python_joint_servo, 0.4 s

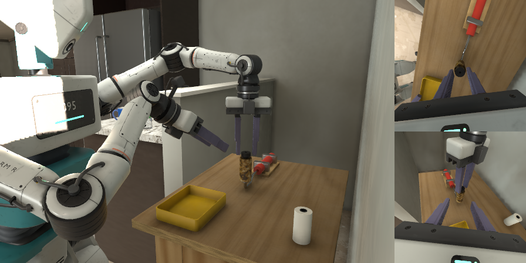R joints 68 1 -63 106 -144 79 39, 473 192 175, 53 61 -58, 76 -66 0, 64. L joints -56 147 50 73 -57 82 -51, 551 279 135, -1 0 -100, 98 21 -1, 39. Torso joints 323. Base. Camera 641 -568 391, -27 94 -22, 96 28 -2
right.servo_j([1.182, 0.015, -1.095, 1.856, -2.506, 1.383, 0.685])
right.gripper.move(0.064)
left.servo_j([-0.979, 2.559, 0.875, 1.268, -0.999, 1.432, -0.892])
left.gripper.move(0.039)
torso.move(0.323)
base.move(0.000, 0.000, 0.000)

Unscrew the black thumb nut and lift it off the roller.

left.servo_j([-0.979, 2.560, 0.866, 1.276, -1.001, 1.418, -0.863])
left.gripper.move(0.000)
